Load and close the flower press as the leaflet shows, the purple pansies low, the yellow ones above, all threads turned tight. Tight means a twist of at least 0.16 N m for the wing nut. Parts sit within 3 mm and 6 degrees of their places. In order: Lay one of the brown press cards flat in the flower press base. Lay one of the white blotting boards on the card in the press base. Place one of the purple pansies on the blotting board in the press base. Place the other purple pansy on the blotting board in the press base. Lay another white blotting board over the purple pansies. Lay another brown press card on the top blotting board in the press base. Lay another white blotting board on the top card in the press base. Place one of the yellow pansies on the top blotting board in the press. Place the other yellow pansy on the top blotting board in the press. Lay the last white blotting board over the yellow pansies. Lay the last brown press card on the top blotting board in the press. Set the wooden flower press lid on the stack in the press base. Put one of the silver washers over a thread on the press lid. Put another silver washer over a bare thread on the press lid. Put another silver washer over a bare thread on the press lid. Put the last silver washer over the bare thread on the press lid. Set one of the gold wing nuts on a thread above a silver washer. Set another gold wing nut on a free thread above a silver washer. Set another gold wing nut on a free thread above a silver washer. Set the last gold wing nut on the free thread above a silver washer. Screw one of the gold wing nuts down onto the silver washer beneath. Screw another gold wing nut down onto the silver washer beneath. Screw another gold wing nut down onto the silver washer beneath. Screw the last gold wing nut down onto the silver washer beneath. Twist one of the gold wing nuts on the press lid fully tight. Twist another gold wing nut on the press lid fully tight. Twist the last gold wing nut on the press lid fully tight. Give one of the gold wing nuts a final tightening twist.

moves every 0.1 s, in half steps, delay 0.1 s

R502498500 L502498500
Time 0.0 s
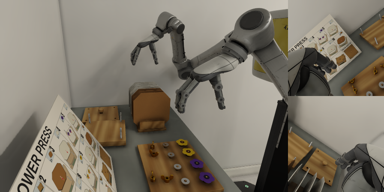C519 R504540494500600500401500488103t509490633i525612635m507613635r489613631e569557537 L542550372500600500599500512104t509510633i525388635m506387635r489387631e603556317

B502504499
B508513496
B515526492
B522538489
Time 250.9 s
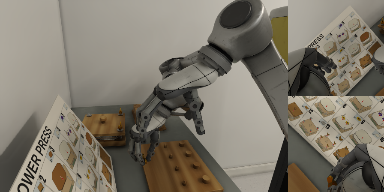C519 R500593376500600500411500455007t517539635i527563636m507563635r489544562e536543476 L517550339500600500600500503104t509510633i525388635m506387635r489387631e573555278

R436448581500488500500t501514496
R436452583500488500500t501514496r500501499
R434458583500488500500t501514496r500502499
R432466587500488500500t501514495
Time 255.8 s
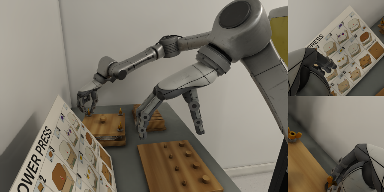C519 R438591452500600500409499458008t517539635i526563636m507563635r489547560e538519502 L516550339500600500600500504104t509510633i525388635m506387635r489387631e573555278

Rt498513496
R504496500t498513496
Rt498513496
Rt498513496
Rt498513496
Rt498510497i499493498m500496498
Rt499503499i500498499m500499499
Rt500499500i500501500m500501500
hold
Rt500499500i499500500
Rt500499500i499501500m500501500
Rt500497500i500503500m500503500
Rt499494499i500506499m500507499r500498503
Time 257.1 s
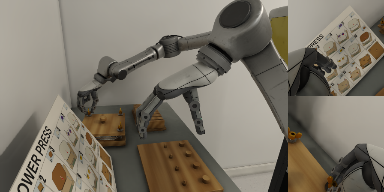C519 R438591452500600500409499458014t516536635i525566636m507567636r489547560e538520502 L517550339500600500600500504104t509510633i525388635m506387635r489387631e573555278

Rt499492499i500508499m500509499r500497507
Ri500505500m500505500r500497507
Ri500502500m500501500r500499506
Rr500500504
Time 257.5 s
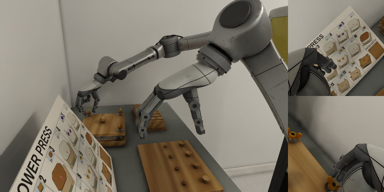C519 R438591452500600500409499458028t515529634i525573636m507574635r489544568e538520502 L517550339500600500600500504104t509510633i525388635m506387635r489387631e573555278

Rm500499500r500500503
R502496500
R502492500
R502484500
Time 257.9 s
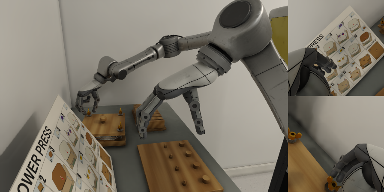C519 R438591452500600500409499458028t515528634i525573635m507573635r489544571e538519502 L517550339500600500600500504104t509510633i525388635m506387635r489387631e573555278

R504478502
R504468502
R504460500
R502460498
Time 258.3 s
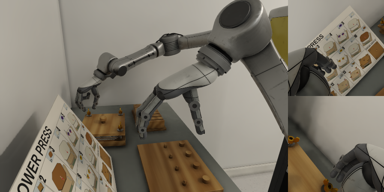C519 R438585452499600500409499458028t515528634i525573635m507573635r489544571e538516504 L517550339500600500600500504104t509510633i525388635m506387635r489387631e573555278

R502466500
R502474500
R504482500
R504490500
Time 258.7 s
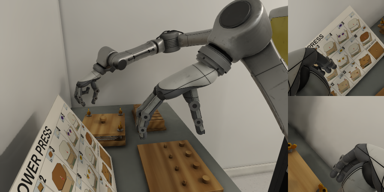C519 R438579452499600500409499458028t515528634i525573635m507573635r489544571e538513505 L517550339500600500600500504104t509510633i525388635m506387635r489387631e573555278

hold
R502498500
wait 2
L500498504500502500500
L495494516500504502500e488486501
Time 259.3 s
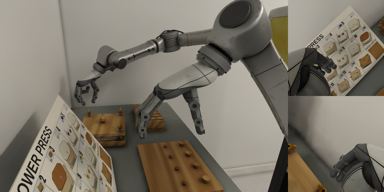C519 R438579452500600500409499458028t515528634i525573635m507573635r489544571e538513505 L516550339500600500600500503104t509510633i525388635m506387635r489387631e573555278

L486490535500510504500e476472498
L480486552498514504500e462456497
L476484564498518504500e454442495
L475484572498522506500e450428498
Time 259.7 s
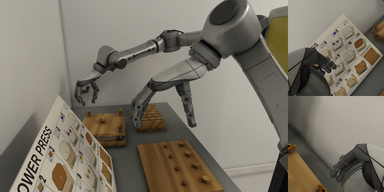C519 R438579452500600500409499458028t515528634i525573635m507573635r489544571e538513505 L512548349498600499600502494104t509510633i525388635m506387635r489387631e565546278

L475486578500522504500e448416498
L477490576498522502500e448402498
L477494568498520502500e454388497
L476500556498516500500e462380495
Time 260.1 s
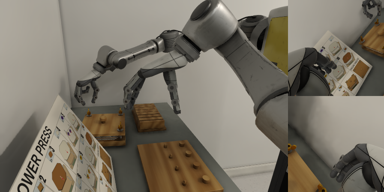C519 R438579452500600500409499458028t515528634i525573635m507573635r489544571e538513505 L507546365496600497598504478104t509510633i525388635m506387635r489387631e554526278

L477502540498512498500e470372496
L475502520500506496500e482376497
Re495498492 L470498502e494376496
L469494486502496496500e502376500
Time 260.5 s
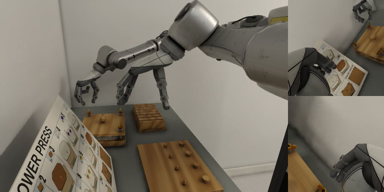C519 R438579452500600500409499458028t515528634i525573635m507573635r489544571e538513505 L501547370498600495596501473104t509510633i525388635m506387635r489387631e549499278

L468490472502492496500e510388499
L465484464504490498500e518398497
L469480462504488500500e520414499
L473480460506488500500e522428498
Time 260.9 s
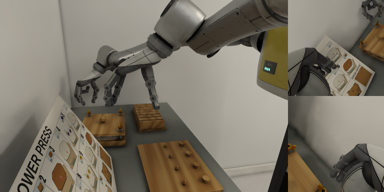C519 R438579452500600500409499458028t515528634i525573635m507573635r489544571e538513505 L494545364500600496598499480104t509510633i525388635m506387635r489387631e552477278

L477480464506490502500e520444499
L484482471504492502500e516458499
L491486481502494500500e508474503
L497492490e502488504
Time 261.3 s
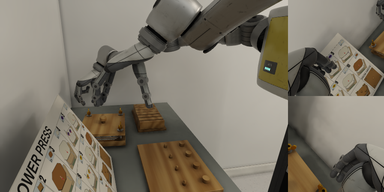C519 R438579452500600500409499458028t515528634i525573635m507573635r489544571e538513505 L489542357500600500599500486104t509510633i525388635m506387635r489387631e557467277

L500496498500498500500
hold
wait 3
L504498500
L506498500
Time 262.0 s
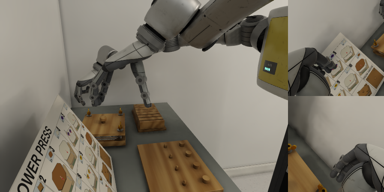C519 R438579452500600500409499458028t515528634i525573635m507573635r489544571e538513505 L489541357500600500599500487104t509510633i525388635m506387635r489387631e557467277

hold
hold
hold
L502498500t500498501i500498499
Lt503481504i501489496m500492499r500497499
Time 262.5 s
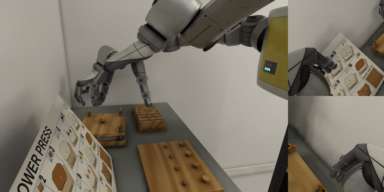C519 R438579452500600500409499458028t515528634i525573635m507573635r489544571e538513505 L490541357500600500599500487104t509509633i525387635m506387635r489387631e557467277

Lt509442502i502474486m499480496r498487496
Lt516411485i503468479m499464488r496478491
Lt518412466i503474479m498459478r494470483
Lm499472481r495472480
